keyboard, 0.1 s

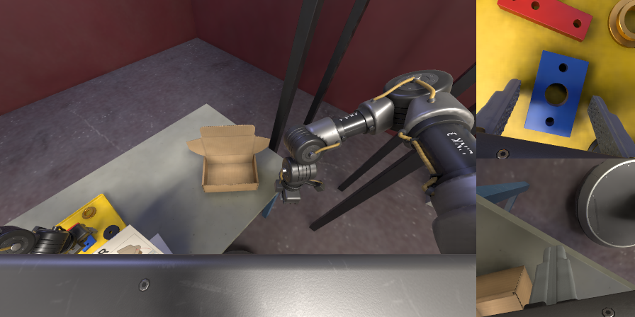R 168 624 250, 1 100 1, 1 1 -100, 0. L -597 744 120, -28 94 20, 59 0 81, 72. Base. Head 0 56. Camera 765, 0 83 56, 100 0 0

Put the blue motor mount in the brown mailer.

L> x40
